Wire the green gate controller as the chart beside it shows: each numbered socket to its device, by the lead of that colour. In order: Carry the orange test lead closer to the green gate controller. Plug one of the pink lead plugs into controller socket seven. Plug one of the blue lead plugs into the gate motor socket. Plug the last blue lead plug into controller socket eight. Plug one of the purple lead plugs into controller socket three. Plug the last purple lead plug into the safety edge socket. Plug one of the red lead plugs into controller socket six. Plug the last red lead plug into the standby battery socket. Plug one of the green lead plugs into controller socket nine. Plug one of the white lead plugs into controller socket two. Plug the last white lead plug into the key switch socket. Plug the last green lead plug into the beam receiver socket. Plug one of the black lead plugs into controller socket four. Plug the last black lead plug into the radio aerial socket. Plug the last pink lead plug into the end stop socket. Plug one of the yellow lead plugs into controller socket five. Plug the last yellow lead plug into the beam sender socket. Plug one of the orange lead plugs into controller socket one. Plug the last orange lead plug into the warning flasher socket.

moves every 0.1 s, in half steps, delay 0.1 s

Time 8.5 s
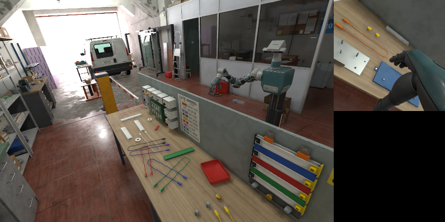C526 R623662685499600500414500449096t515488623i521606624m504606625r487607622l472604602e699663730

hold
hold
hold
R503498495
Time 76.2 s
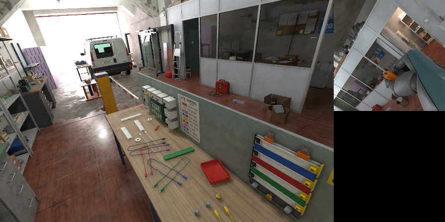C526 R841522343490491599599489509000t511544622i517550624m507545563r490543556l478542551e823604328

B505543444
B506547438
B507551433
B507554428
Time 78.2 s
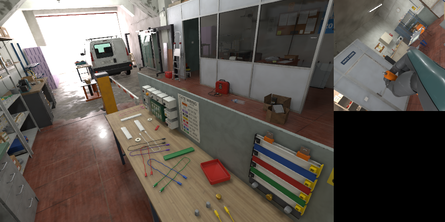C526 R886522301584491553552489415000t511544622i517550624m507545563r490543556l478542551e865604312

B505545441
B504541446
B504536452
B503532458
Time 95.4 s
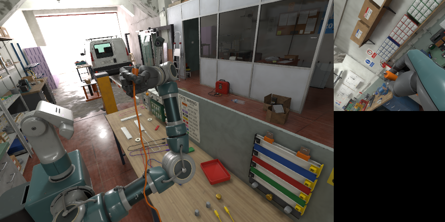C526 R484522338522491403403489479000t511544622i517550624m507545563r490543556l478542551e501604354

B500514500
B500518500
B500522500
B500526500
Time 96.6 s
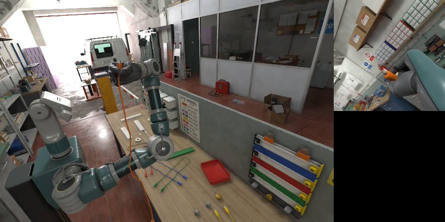C526 R466522368522491403403489479000t511544622i517550624m507545563r490543556l478542551e483604385

B500554501
B500557500
B500560500
B500562500
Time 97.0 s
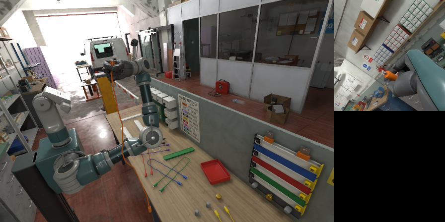C526 R454522387522491403403489479000t511544622i517550624m507545563r490543556l478542551e471604404

B500564501
B500566501
B500568501
B500569500
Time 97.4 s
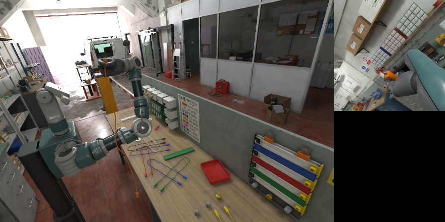C526 R440522410523491403403489478000t511544622i517550624m507545563r490543556l478542551e457604427

B500570500
B500571501
B500571501
B500572501
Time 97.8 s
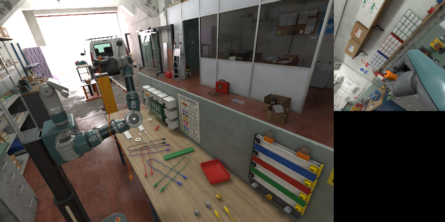C526 R425522435523491403403489478000t511544622i517550624m507545563r490543556l478542551e442604452

B500573500
B500573501
B500573501
B500572501
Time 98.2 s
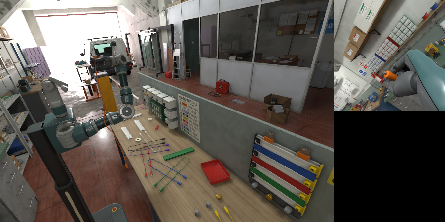C526 R409522461523491403403489478000t511544622i517550624m507545563r490543556l478542551e426604478

B500572500
B500571500
B500571501
B500569501
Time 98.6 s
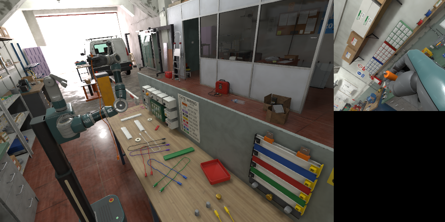C526 R393522487523491403403489478000t511544622i517550624m507545563r490543556l478542551e410604504

B500568501
B500566500
B500564500
B500562500
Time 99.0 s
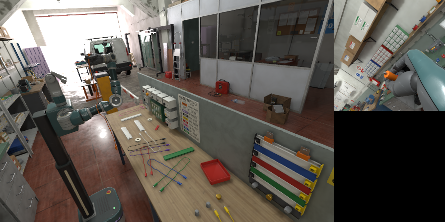C526 R378522512523491403403489478000t511544622i517550624m507545563r490543556l478542551e395604529

B500560501
B500558501
B500555501
B500552500
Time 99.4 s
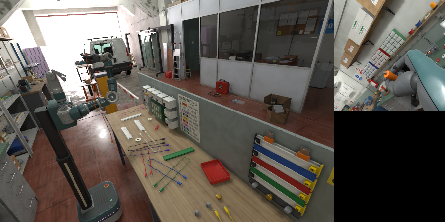C526 R365522534523491403403489478000t511544622i517550624m507545563r490543556l478542551e382604550

B500549500
B500547500
B499544501
B499540501
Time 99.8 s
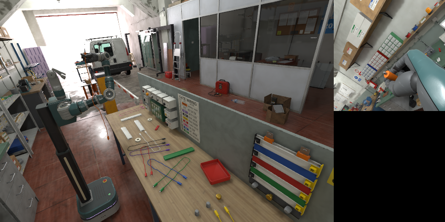C526 R353522551524491403403489478000t511544622i517550624m507545563r490543556l478542551e370604568

B500536500
B501533500
B500530500
B500526501
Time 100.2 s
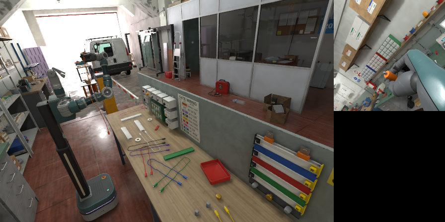C526 R345522565524491403403489477000t511544622i517550624m507545563r490543556l478542551e362604582

B500522500
B500518500
B500514500
B500510500
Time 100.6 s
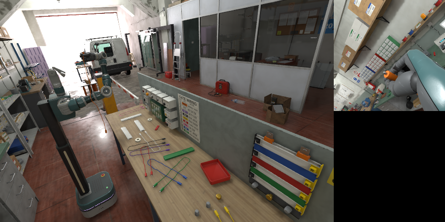C526 R340522573524491403403489477000t511544622i517550624m507545563r490543556l478542551e357604590

B500506500
hold
hold
hold
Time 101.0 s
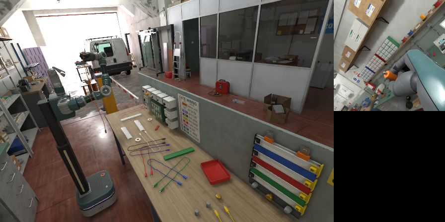C526 R338522576524491403403489477000t511544622i517550624m507545563r490543556l478542551e355604593

hold
hold
hold
hold
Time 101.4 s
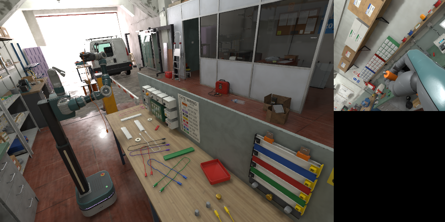C526 R338522575524491403403489477000t511544622i517550624m507545563r490543556l478542551e355604593

hold
hold
hold
hold
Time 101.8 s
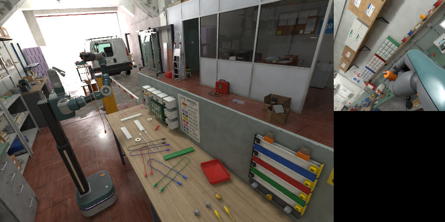C526 R338522576524491403403489477000t511544622i517550624m507545563r490543556l478542551e355604593

hold
hold
hold
hold
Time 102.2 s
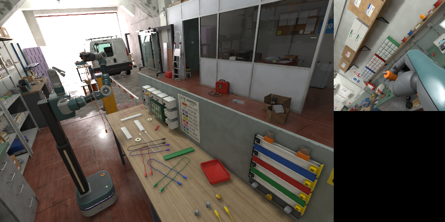C526 R338522576524491403403489477000t511544622i517550624m507545563r490543556l478542551e355604593

hold
hold
hold
hold
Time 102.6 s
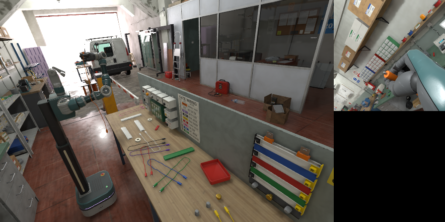C526 R338522576524491403403489477000t511544622i517550624m507545563r490543556l478542551e355604593

hold
hold
hold
hold
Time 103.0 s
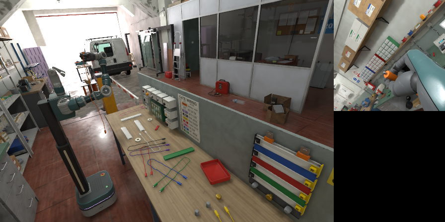C526 R338522576524491403403489477000t511544622i517550624m507545563r490543556l478542551e355604593

hold
hold
hold
hold
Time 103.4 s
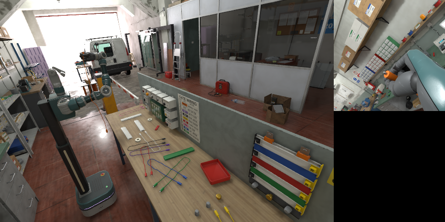C526 R338522576524491403403489477000t511544622i517550624m507545563r490543556l478542551e355604593

hold
hold
hold
hold
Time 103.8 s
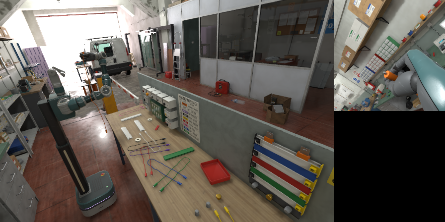C526 R338522576524491403403489477000t511544622i517550624m507545563r490543556l478542551e355604593

hold
hold
hold
hold
